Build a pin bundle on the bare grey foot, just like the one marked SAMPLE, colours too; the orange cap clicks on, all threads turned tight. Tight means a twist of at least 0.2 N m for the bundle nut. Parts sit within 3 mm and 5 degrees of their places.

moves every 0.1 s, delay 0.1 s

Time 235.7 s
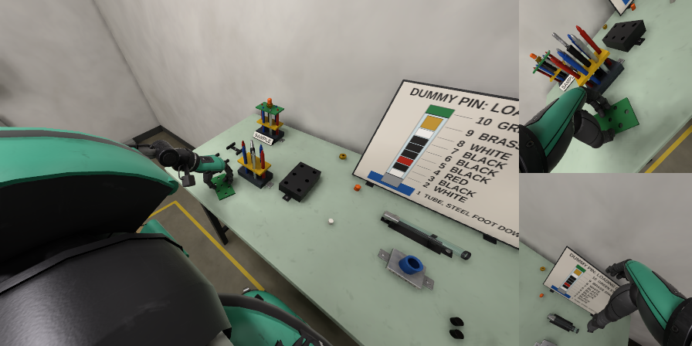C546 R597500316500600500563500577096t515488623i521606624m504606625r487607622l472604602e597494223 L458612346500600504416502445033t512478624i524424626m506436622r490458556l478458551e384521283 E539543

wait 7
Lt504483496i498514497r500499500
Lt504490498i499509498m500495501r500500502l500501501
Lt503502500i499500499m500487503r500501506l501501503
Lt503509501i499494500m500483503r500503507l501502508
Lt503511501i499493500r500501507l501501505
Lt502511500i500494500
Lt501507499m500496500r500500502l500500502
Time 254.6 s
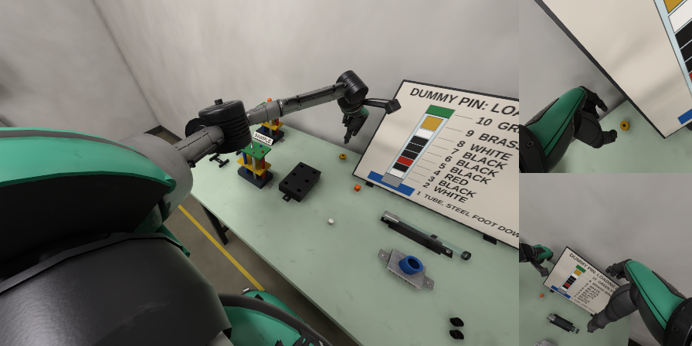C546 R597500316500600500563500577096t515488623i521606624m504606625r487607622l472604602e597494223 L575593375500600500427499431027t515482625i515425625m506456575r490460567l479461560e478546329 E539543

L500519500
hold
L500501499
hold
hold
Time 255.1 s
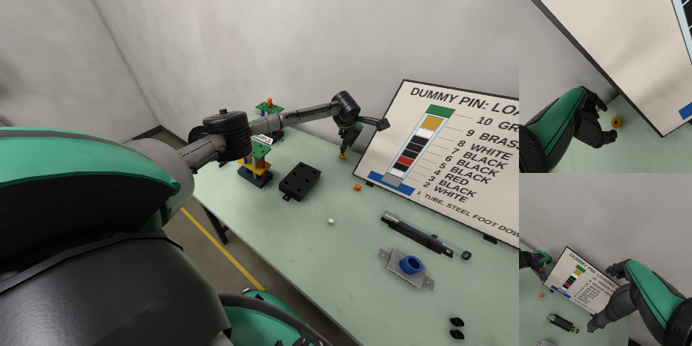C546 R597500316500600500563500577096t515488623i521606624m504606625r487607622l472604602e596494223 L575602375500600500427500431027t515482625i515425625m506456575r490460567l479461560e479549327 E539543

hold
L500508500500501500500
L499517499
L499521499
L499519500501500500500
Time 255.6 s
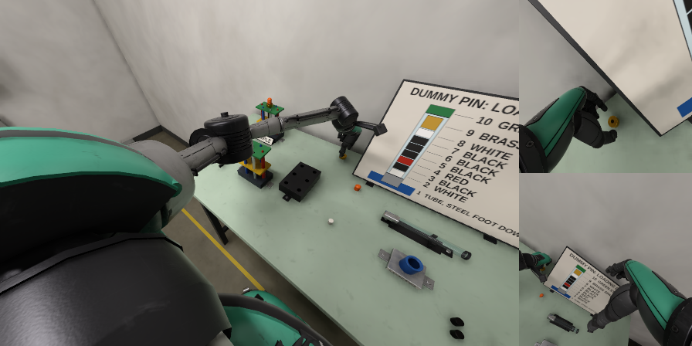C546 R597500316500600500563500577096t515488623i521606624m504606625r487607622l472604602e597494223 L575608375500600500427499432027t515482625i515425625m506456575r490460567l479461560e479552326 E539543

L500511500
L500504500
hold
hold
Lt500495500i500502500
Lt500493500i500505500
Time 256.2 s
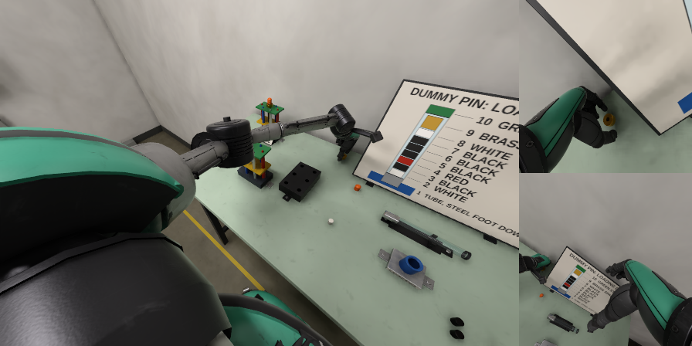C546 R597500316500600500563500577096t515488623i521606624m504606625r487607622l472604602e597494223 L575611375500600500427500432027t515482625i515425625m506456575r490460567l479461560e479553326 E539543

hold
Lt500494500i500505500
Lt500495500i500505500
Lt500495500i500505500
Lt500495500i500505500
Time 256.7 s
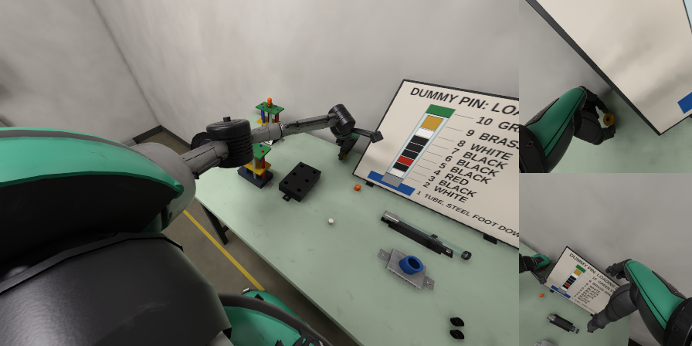C546 R597500316500600500563500577096t515488623i521606624m504606625r487607622l472604602e596494223 L575611375500600500427500432013t515472625i516432626m506456575r490460567l479461560e479553326 E539543

Lt500495500i500505500
Lt500497499i500504499r500500499
Lt501490497i501510497m500500497r500500497l500500498
Lt501484495i502516495l501500497
Lt501483494i502516495m500500497r500500497
Lt501482494i502517495m500500497r500500497l501499497
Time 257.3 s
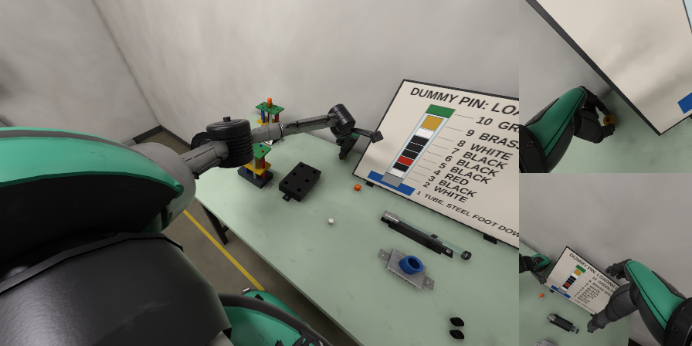C546 R597500316500600500563500577096t515488623i521606624m504606625r487607622l472604602e596494223 L575611375500600501427500432009t515470625i516435625m506456572r490460564l479461558e479553326 E539543

Lt501486496i502514496m500500497r500500497
Lt501493498i501507498m500500497r500500497l500500498
Lt501495498i501505498m500500497r500499497l500500498
Lt501494498i501507498m500500497
L499501500t501492498i501508498m500500497l500499499
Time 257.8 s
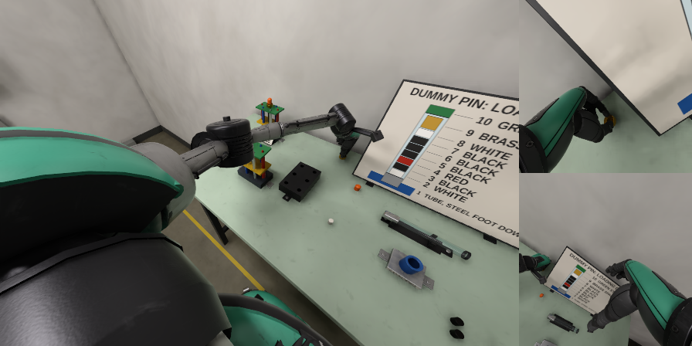C546 R597500316500600500563500577096t515488623i521606624m504606625r487607622l472604602e597494224 L575610375500600501427500432001t516464623i516440624m506456568r490459559l479460554e479553326 E539543

L499491500t501491497i501509497r500499499l500499499
L499478500
L500461500t501490497m500499498r499499498l500499498
L500449499t501495499i501504499
L500444499t500496499i500503499e497476507
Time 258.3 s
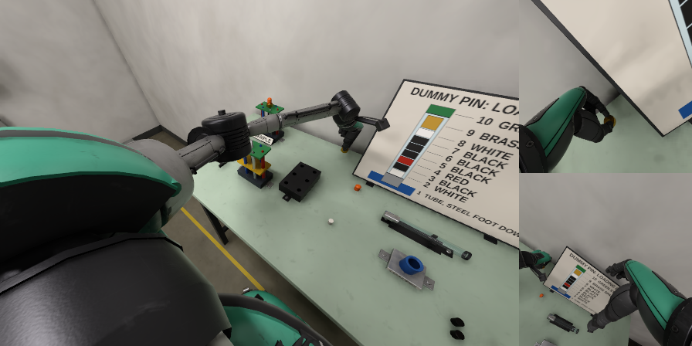C546 R597500316500600500563500577096t515488623i521606624m504606625r487607622l472604602e596494223 L575599375500600501427500432002t515464623i516440624m506455564r490458558l478459552e478550327 E539543

L500443500r500499499e499474506
L500443499t501495498i501505498m500500499
L500443499t501497499i501503499
L500442500
L500442499
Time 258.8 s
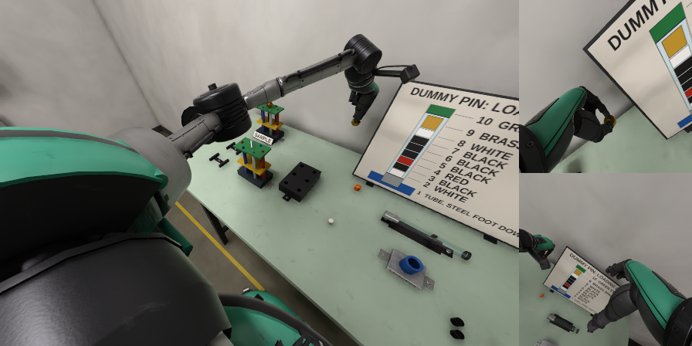C546 R597500316500600500563500577096t515488623i521606624m504606625r487607622l472604602e596494223 L575569375500600501427500432002t515464623i516440624m506455563r490457556l478459551e478537330 E539543

L500443499t500497499m500500501
L499444499e509470496
L496448499e506471496
L489454498
L475469494500499500500
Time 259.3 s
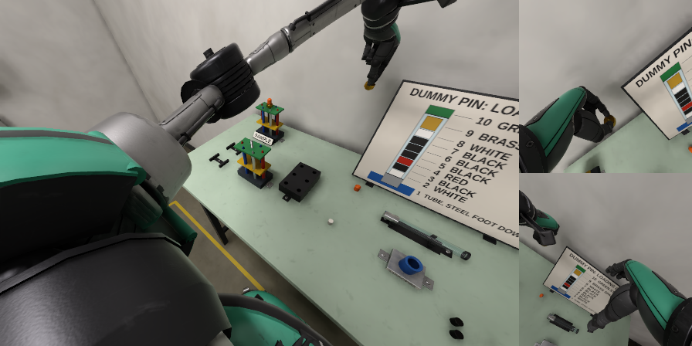C546 R597500316500600500563500577096t515488623i521606624m504606625r487607622l472604602e596494223 L574540375500600501427500432002t515464623i516440624m506455564r490457556l478459551e482523329 E539543

L462481491
L451492490500499500500t500496499
L445498489499498500500t500494498i500505498
L443501488t501493498i501507498m500500499e444510506
L444501487499499501500t501491497i501509497e447506502
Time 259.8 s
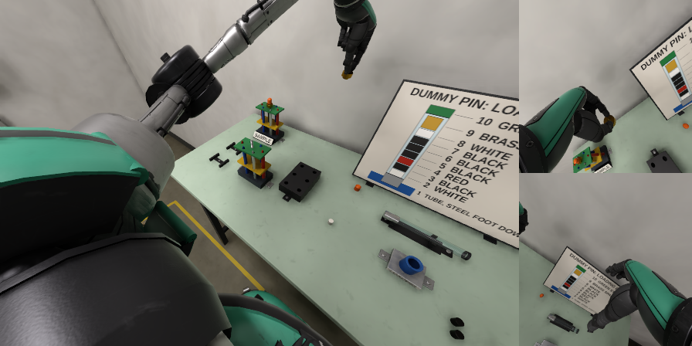C546 R597500316500600500563500577096t515488623i521606624m504606625r487607622l472604602e597494223 L548533369501600501429501430002t515464623i516440624m506455563r490457556l478459551e458525335 E539543

L444500487499498501500t501489497i501510497e446506497
L444501488t502488496i502512496
L444500488499499500500i502512496
L444501488499499501500
L444501487499498501500
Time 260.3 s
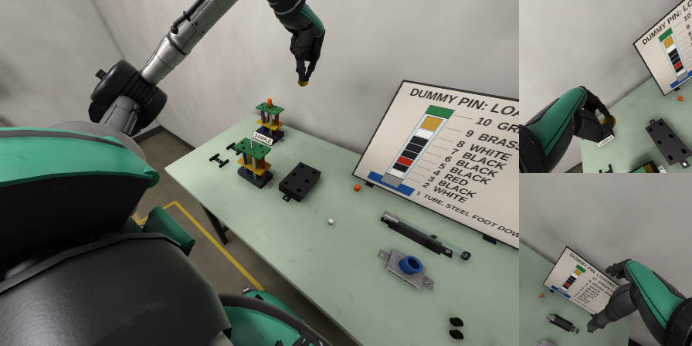C546 R597500316500600500563500577096t515488623i521606624m504606625r487607622l472604602e597494223 L522533364501600501430501428002t515464623i516440624m506455563r490457556l478459551e435527332 E539543

L444501487
L445501488499498500500
L448504489
L459515490499499501500
L472528493
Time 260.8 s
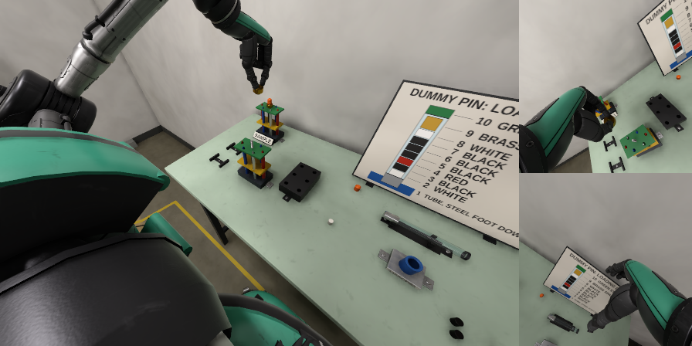C546 R597500316500600500563500577096t515488623i521606624m504606625r487607622l472604602e597494223 L494535358501600501433501426002t515464623i516440624m506455563r490457556l478459551e407526318 E539543

L485542497t501490497i501509497
L495551500t501492497i501508497r500499499
L499553500t501494498i501506498e489500486
L500550500t501492497i501508497
L500539500t501490497i501509497
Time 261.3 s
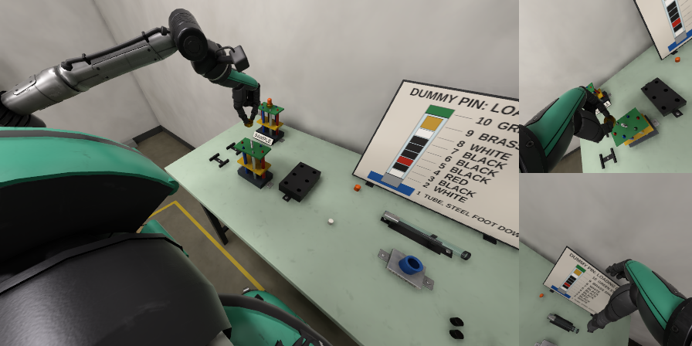C546 R597500316500600500563500577096t515488623i521606624m504606625r487607622l472604602e597494223 L488559357500600500433500426002t515464623i516440624m506455563r490457556l478459551e395523305 E539543

L500527500t501488496i501511496
L500513499i502512496
L500504499t501493498i501507498
Lt502491497i502508497
Lt502490496i501510496
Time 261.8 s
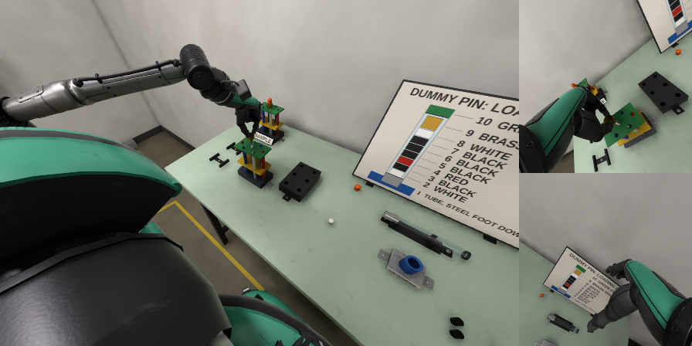C546 R597500316500600500563500577096t515488623i521606624m504606625r487607622l472604602e597494224 L488568357500600500433500426001t514464623i516440624m506455563r490457556l478459551e394523303 E539543

Lt502488496i502512496
hold
hold
L500501500
L500499500
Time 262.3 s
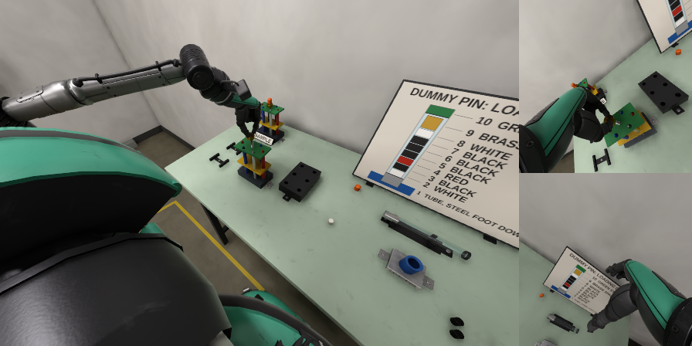C546 R597500316500600500563500577096t515488623i521606624m504606625r487607622l472604602e597494224 L488568357500600500433500426001t515463623i516440625m506455563r490457556l478459551e394522303 E539543

L501498499500500500500
L502497499t502491497i501510497
L502497499t501496498i500505498l500499499
L501498498t501498499i500503499
hold
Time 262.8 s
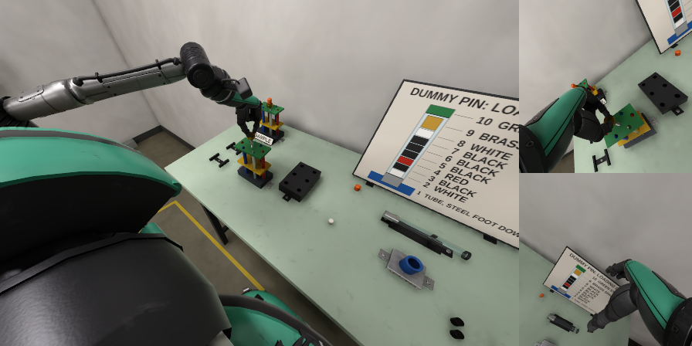C546 R597500316500600500563500577096t515488623i521606624m504606625r487607622l472604602e597494223 L488567356500600500433500426002t515464623i516440624m506455563r490457556l478458551e394523303 E539543

Lm500500501r500501501l501501501
hold
hold
L500499500498500499500
L500499501496500498500
L500499502496500497500
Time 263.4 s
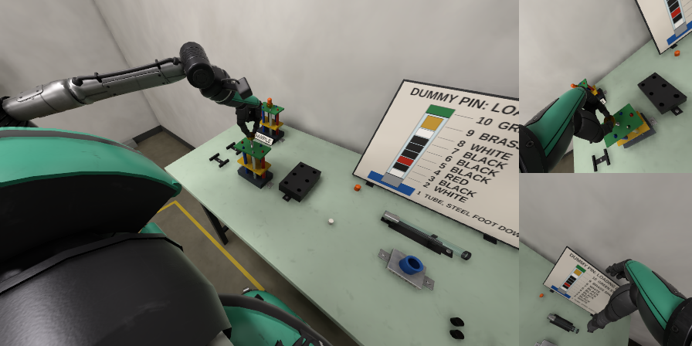C546 R597500316500600500563500577096t515488623i521606624m504606625r487607622l472604602e597494223 L488567356500600499433500426002t515464623i516440624m506455563r490458557l478459551e394523303 E539543

L499499501496500497500
L499500501495500497500
L499500501495500497500
L499499501495500497500
L499499501495500497500
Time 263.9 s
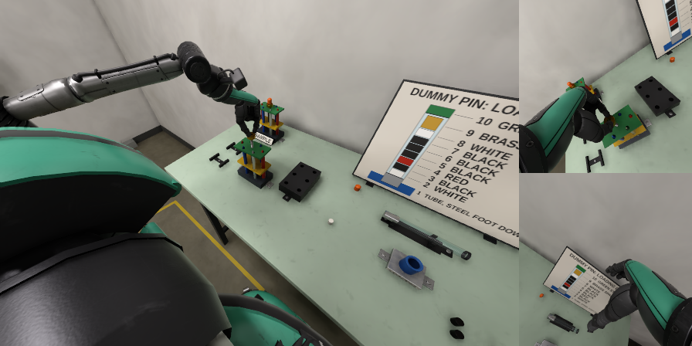C546 R597500316500600500563500577096t515488623i521606624m504606625r487607622l472604602e597494223 L488567357506599491433497426002t515464623i516440624m506455563r490458557l478459552e394523303 E539543

L499499501496500497500
L500499501496500497500
L499499501496500497500
L499500500496500497500
hold
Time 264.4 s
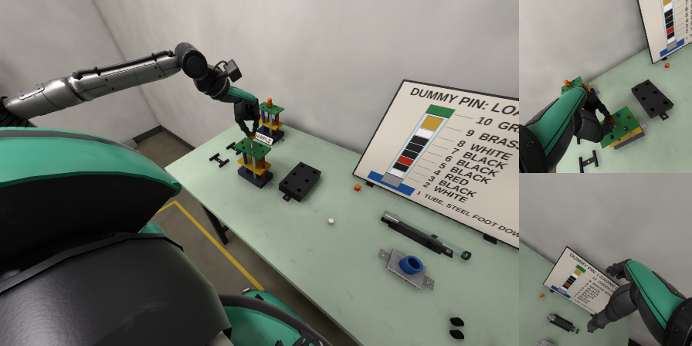C546 R597500316500600500563500577096t515488623i521606624m504606625r487607622l472604602e597494223 L488567357511598482433494426002t515464623i516440624m506455563r490458557l478459552e394523303 E539543

L500500500499500500500
hold
hold
hold
L499501500499500499500
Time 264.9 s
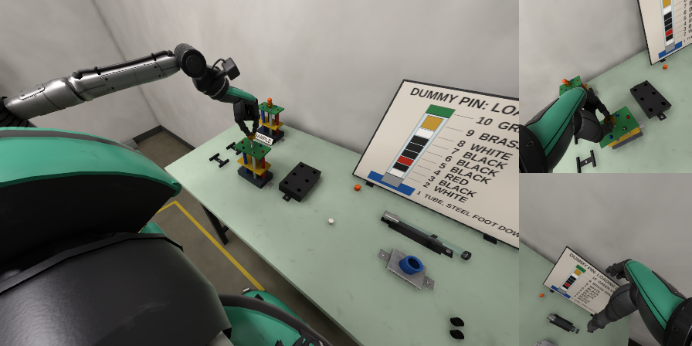C546 R597500316500600500563500577096t515488623i521606624m504606625r487607622l472604602e597494223 L488567357512597480433494426002t515464623i516440624m506455563r490458557l478459552e394523303 E539543

L499503501
L499504501499500499500
L500504500
L500505500
L500505500
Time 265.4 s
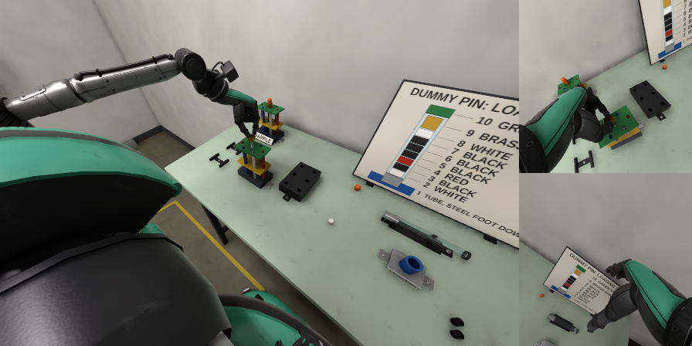C546 R597500316500600500563500577096t515488623i521606624m504606625r487607622l472604602e597494223 L488569357514597479432493427002t515464623i516440624m506455563r490458557l478459552e394523303 E539543

L500505500
L500504500
L500504500
L500505499
L500505499
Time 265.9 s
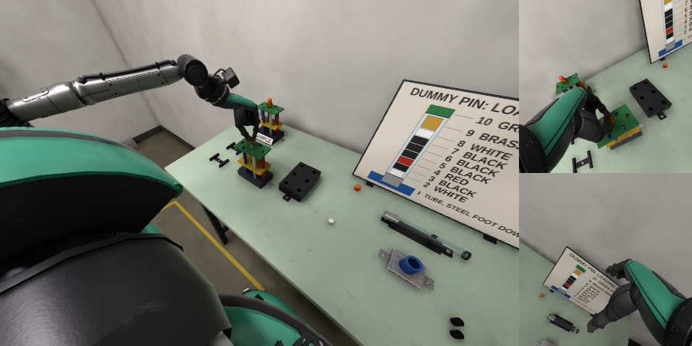C546 R597500316500600500563500577096t515488623i521606624m504606625r487607622l472604602e597494223 L488572357514597479432493427002t515464623i516440624m506455563r490458557l478459552e394523303 E539543

L499505500
L500505500
L500504500
L500503499t500497500i500504499
L500499500t500495499i500506498
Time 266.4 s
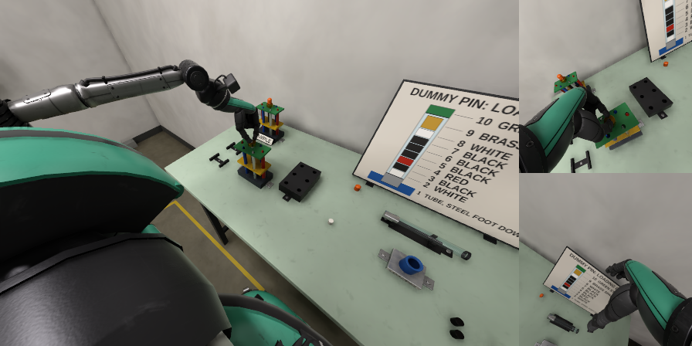C546 R597500316500600500563500577096t515488623i521606624m504606625r487607622l472604602e597494223 L488574357514597479432494427001t515463623i516440624m506455563r490458557l478459552e394523303 E539543

Lt501494499
L500500500m500500499r500499499
Lt501494498i501507498l500499499
Lt500494498
hold
Lt500493498i501509497
Lt501491497i502511496
Lt501490497i502512496
Lt501489496i502513495
Lt501488496i502514495
hold
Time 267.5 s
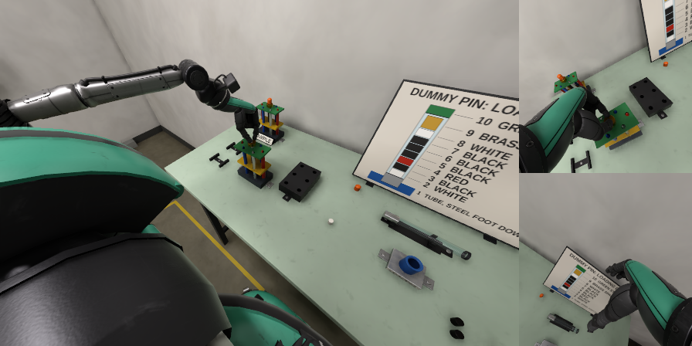C546 R597500316500600500563500577096t515488623i521606624m504606625r487607622l472604602e597494223 L488573357514597479432494427000t516461623i516440625m507455562r490457556l478458551e394523303 E539543

hold
Li503515495
hold
Lt501488496
Li502515494
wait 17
Lt500488495i502516494
hold
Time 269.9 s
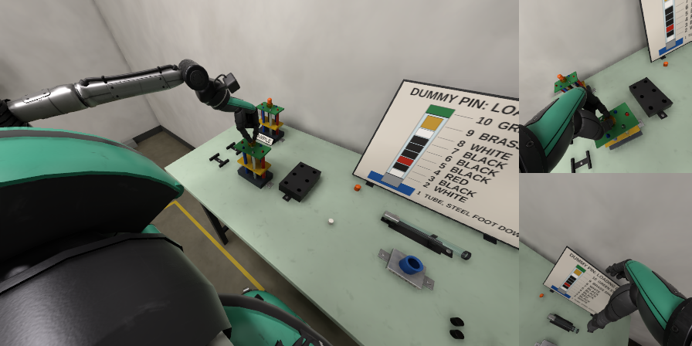C546 R597500316500600500563500577096t515488623i521606624m504606625r487607622l472604602e597494223 L488573357514597479432494427000t516461623i516441625m507455562r490457556l478458551e394523303 E539543

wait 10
Lt500489496i503516494
hold
Lt500491497i502513496
Lt500496499i501505499
Lt500501500i500499500
Lt500501500i500498500
Lt500502500i499498500
Lt500502500i499497500
Lt500507500i499494500m500500501r500501501l500501501
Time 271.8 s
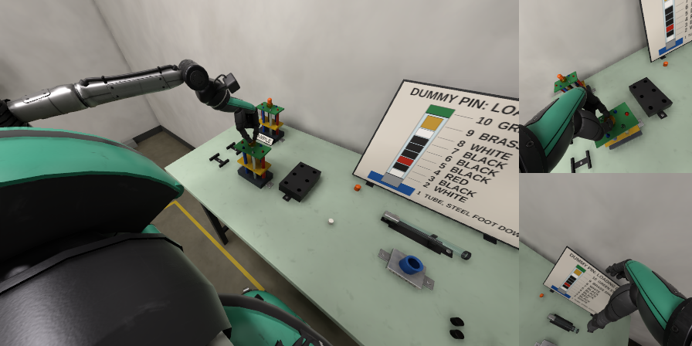C546 R597500316500600500563500577096t515488623i521606624m504606625r487607622l472604602e597494223 L488574357514597479432493427000t516463623i516440625m507455562r490457556l478458551e394523303 E539543

Lt499512501i499488500m500501505r500502503l500502503
Li499487500m500501504r500504505
Lt500507501i500495500m500501507r500502506l501502505
Li500501500m500500506l501500504
Lt500502500m500500506l501500502
